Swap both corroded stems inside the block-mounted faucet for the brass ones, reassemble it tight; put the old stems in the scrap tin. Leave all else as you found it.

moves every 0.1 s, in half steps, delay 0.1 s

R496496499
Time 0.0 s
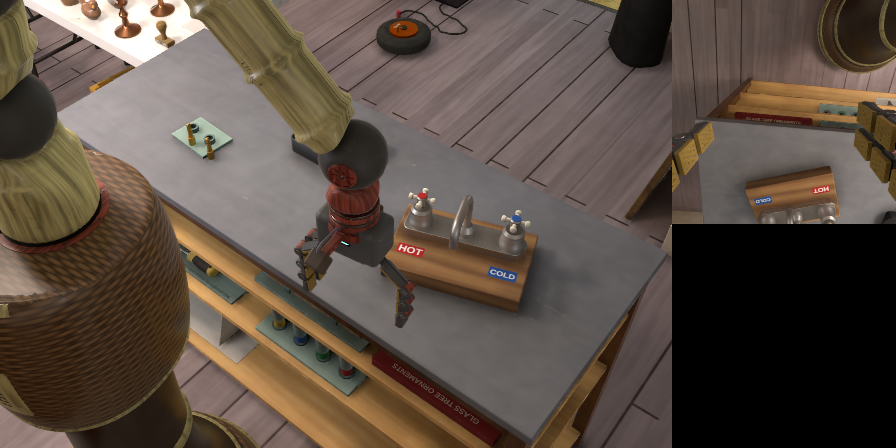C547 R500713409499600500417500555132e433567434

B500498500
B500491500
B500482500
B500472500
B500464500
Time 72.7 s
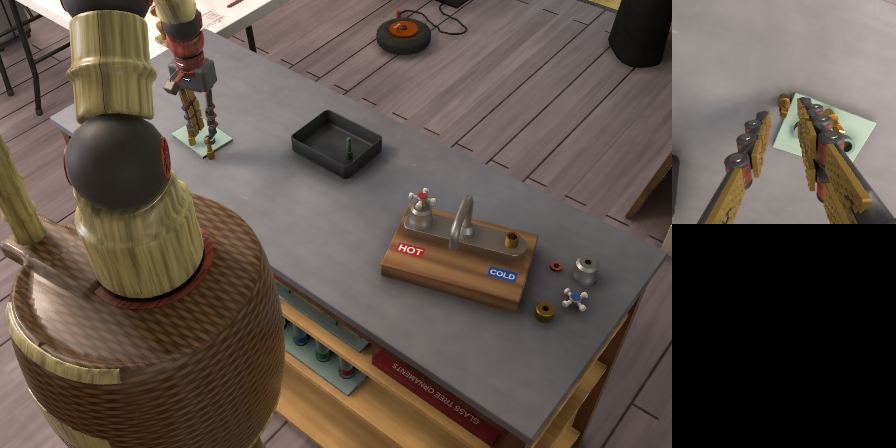C547 R415772587500600500408500538028e419620521

hold
hold
R503512496
R502528498
R503544496
R500544500
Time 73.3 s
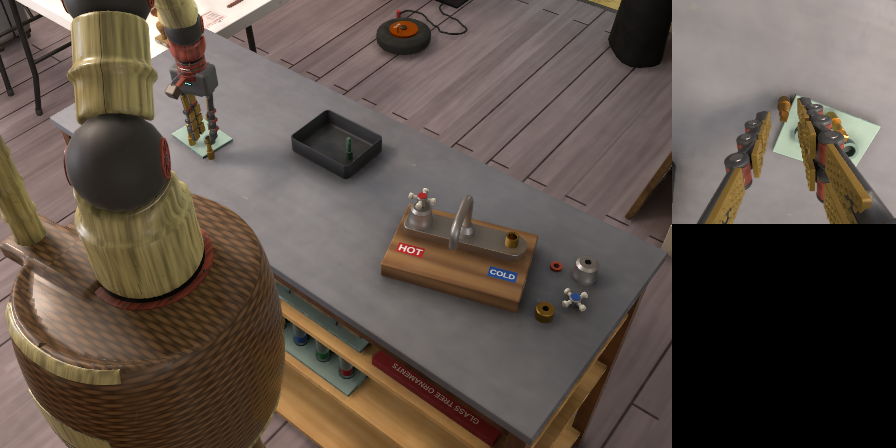C547 R415776587500600500408500538028e419623522

R501536496
R501522496502500500472
R501508496
R501502496
hold
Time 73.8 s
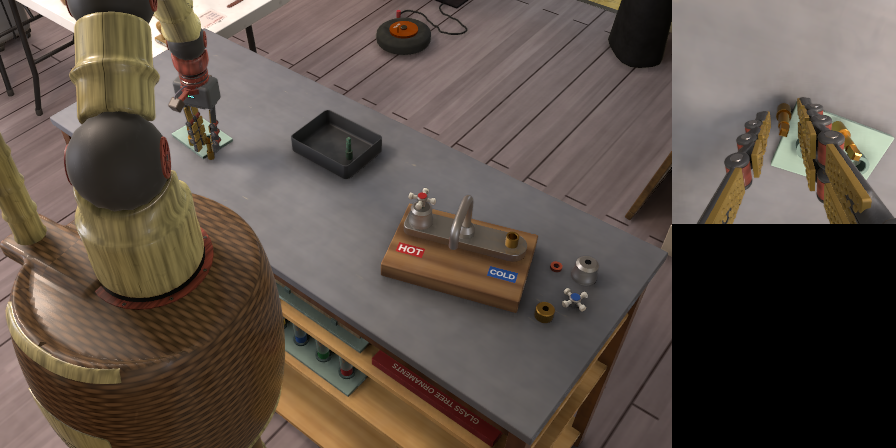C547 R415784587500600500408500538027e419629524

hold
hold
hold
hold
R503476496
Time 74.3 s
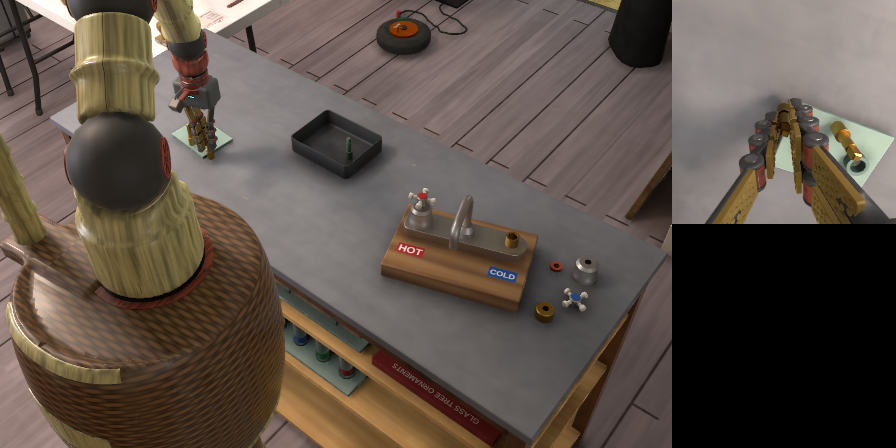C547 R415784587500600500408500538010e419630524

R507454493
R533432483500498500500
R564426463
R590426451500496500500
R599430444
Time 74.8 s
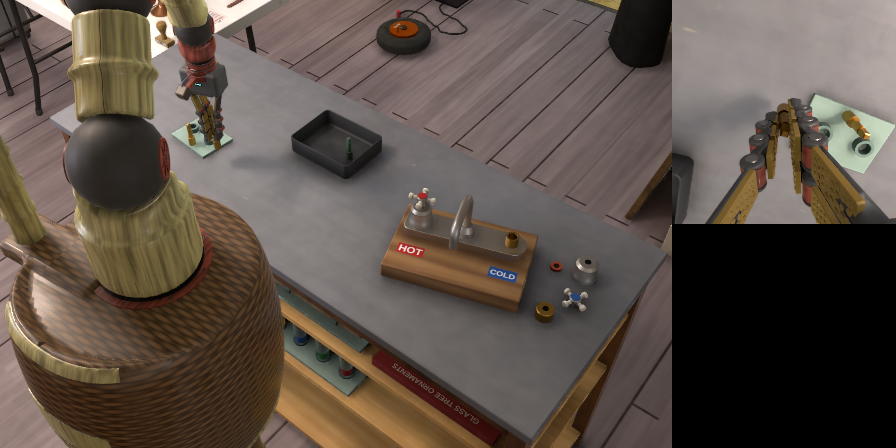C547 R426770582500600501407499537009e426615518

R604436442498496498500
R604438442498494498500
R606442441
R608442441498494500500
R610442439498494500500
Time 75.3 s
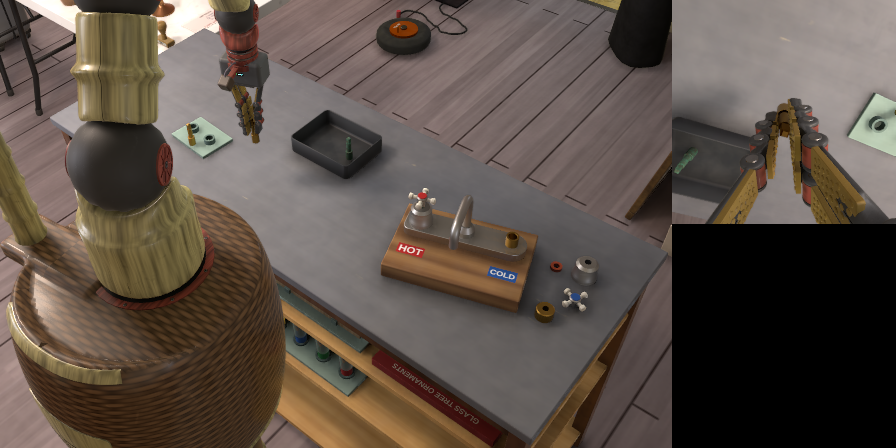C547 R452755567500600501406499533009e441599507

R610444439498494498500
R610448437498494498500
R610450437498492498500
R610452437498492500500
R612454438498494498500
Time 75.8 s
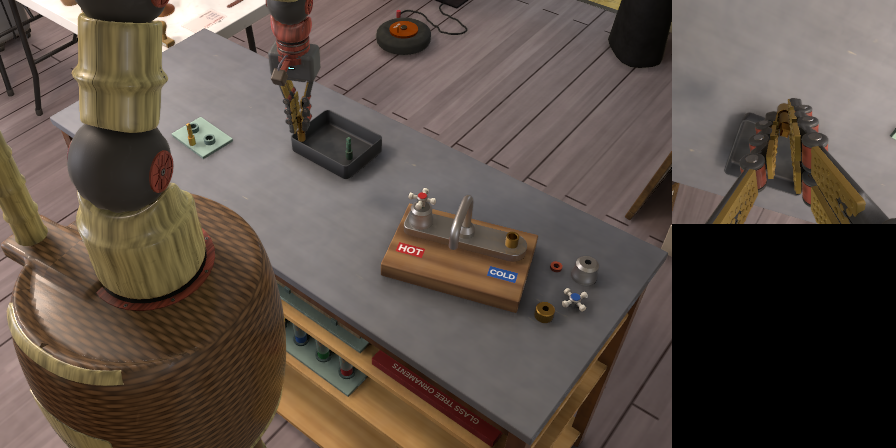C547 R479743552499600500404499527009e455588494

R614456438500494498500
R614458438500492498500
R613462436498492500500
R614464438498492498500
R617466436498494498500
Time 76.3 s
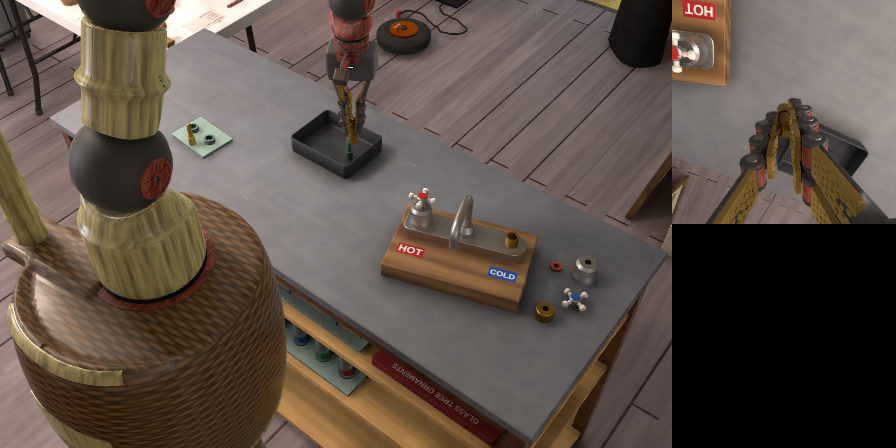C547 R507733536499600500402499521009e468582481

R619470437498494498500
R617476434498494498500
R617480434500492498500
R619484437500492498500
R619492437498494498500
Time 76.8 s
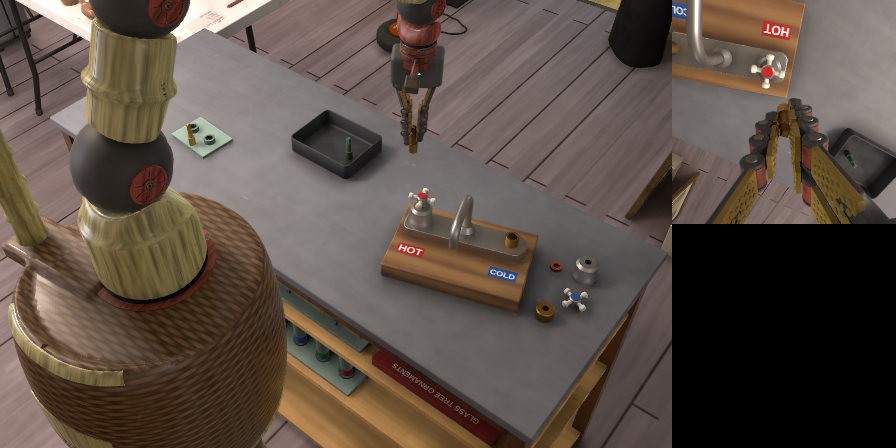C547 R536728520499600501401499515009e481582471

R619502437498494498500
R617512436498494498500
R612526438500494498500
R606544441500494498500
R595566447
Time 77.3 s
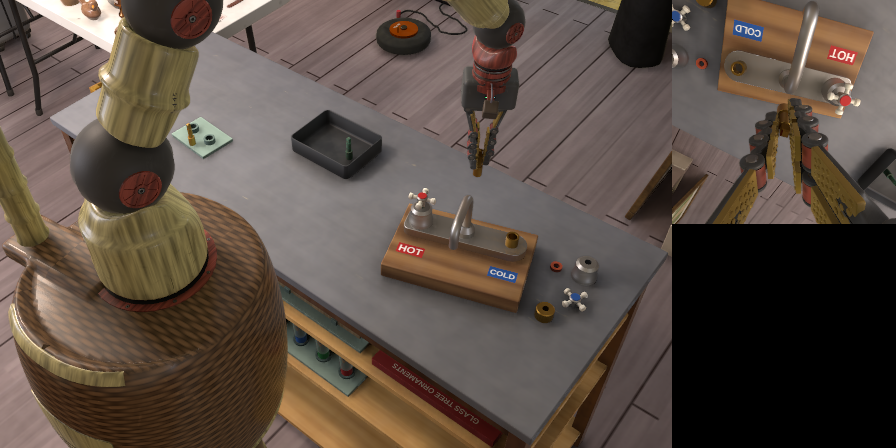C547 R565733504499600501400499510009e498592464

R581584455498496498500
R557600468498496498500
R537604479501496496500
R516588488501496496500
R505560497
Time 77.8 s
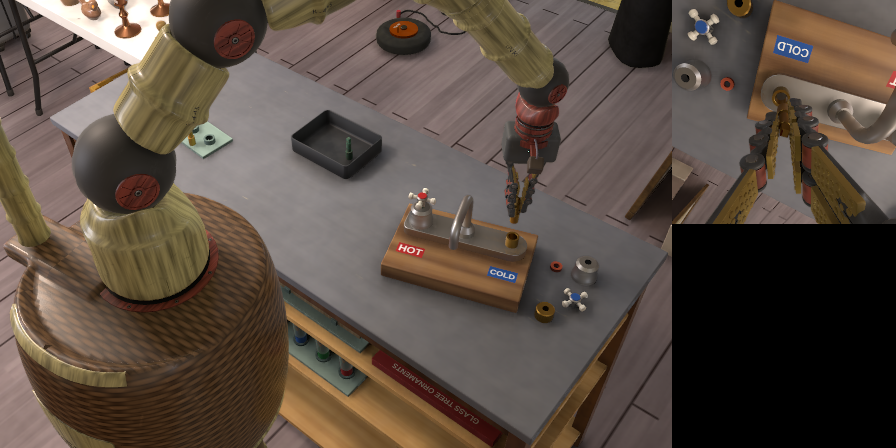C547 R579758496499600500400499507009e512612464

R500528500
hold
hold
hold
hold
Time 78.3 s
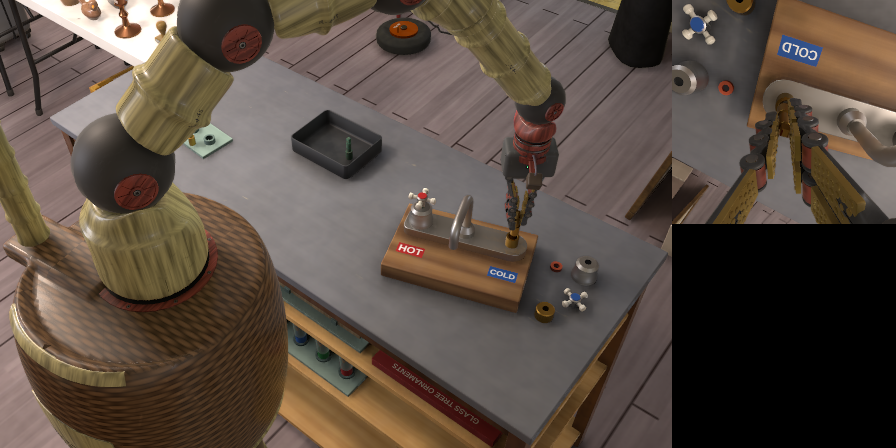C547 R579762496500600500400500506009e513615464

hold
R494496501
R492496501
R494496501
hold
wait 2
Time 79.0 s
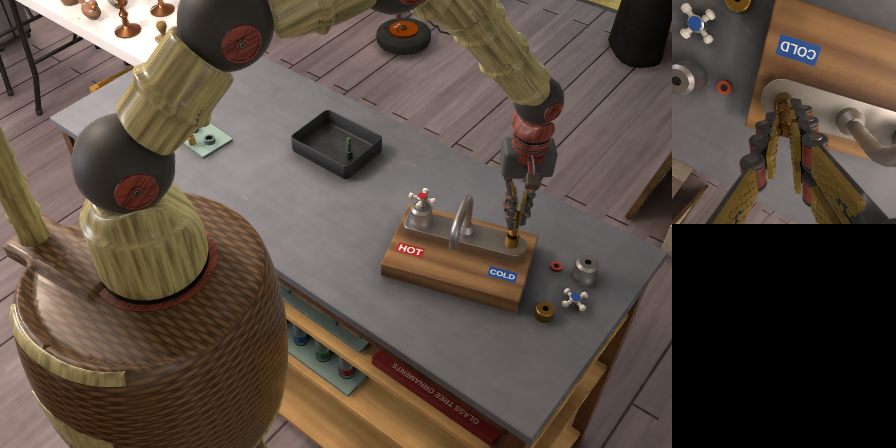C547 R579762496500600500400500506009e513615465

R496498499
R496502497
R496506497
R498506498
R498506500
R498506500
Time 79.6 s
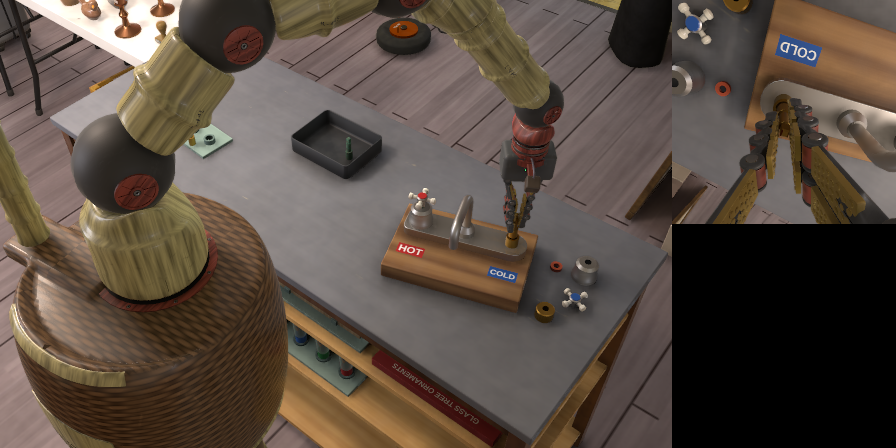C547 R579764496500600500400500506009e514616465

R496508499
R494512499
R494514499
R494516499
R494518499
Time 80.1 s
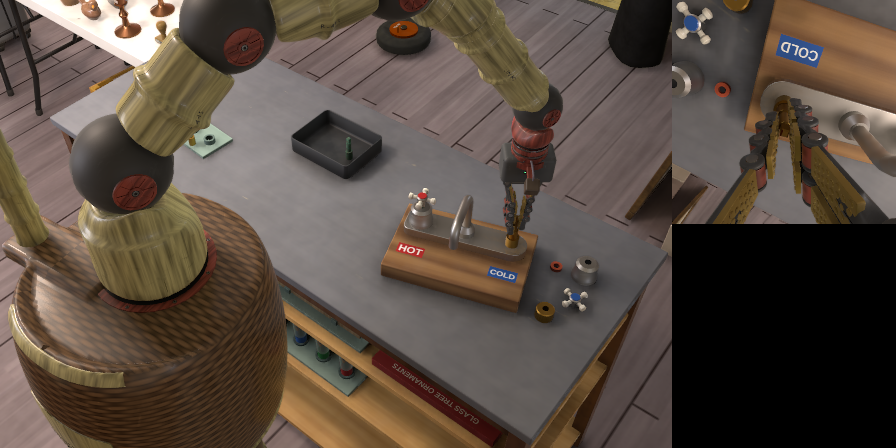C547 R579765496500600500400500506009e514618465

R494522499
R494522499
R494522499
R494522499
R492522499
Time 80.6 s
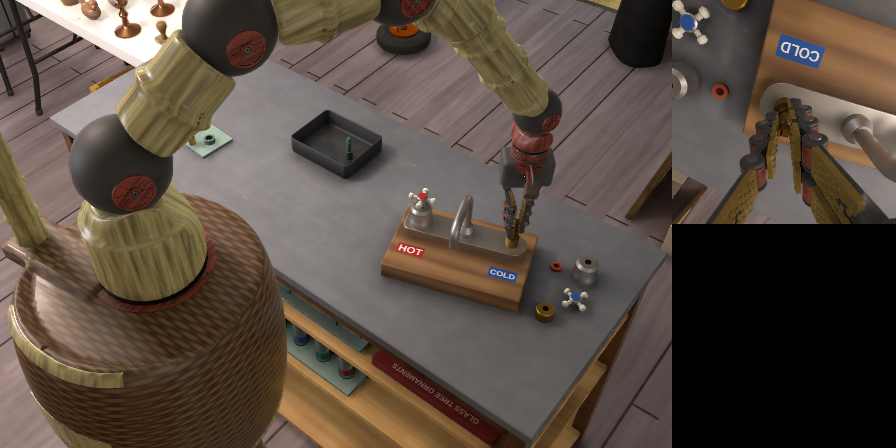C547 R579768496500600500400500506009e515621466

R492522497
R492520497
R492524497
hold
hold
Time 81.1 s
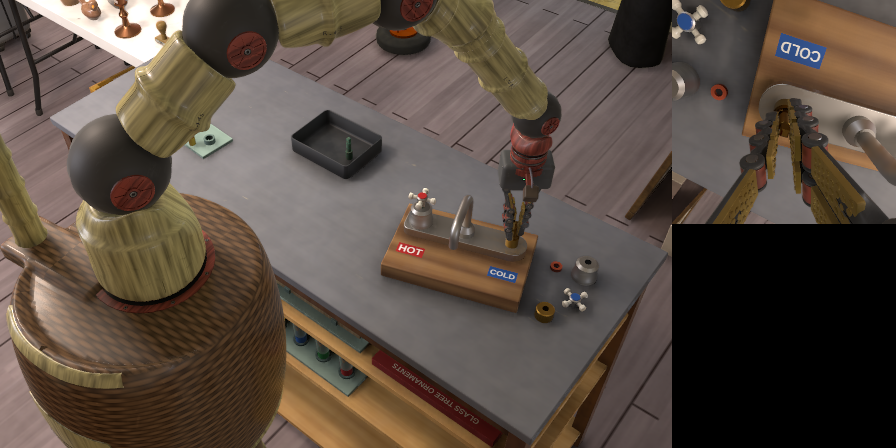C547 R579769496500600500400500506009e516622466

R494512499
R496504499500500500519
R496500499
R496498499
hold
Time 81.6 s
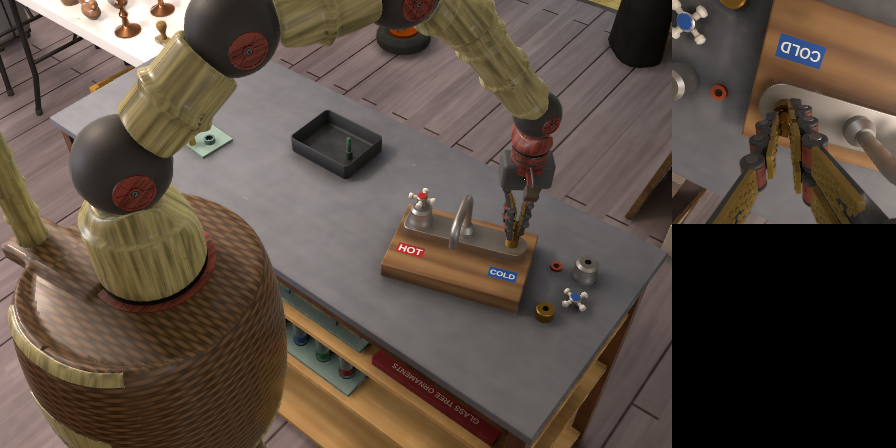C547 R579769496500600500400500506009e515621466

hold
hold
hold
hold
hold
